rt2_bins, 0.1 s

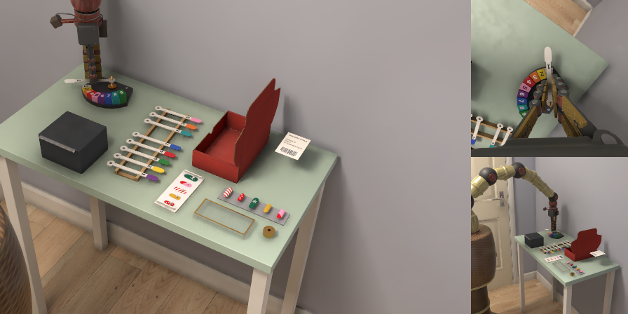R 737 278 52, 1 0 -100, 74 67 0, 8. Camera -262 -800 1043, 65 39 -66, 57 -82 8

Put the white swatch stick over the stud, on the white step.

0 128 128 126 128 128 128 255
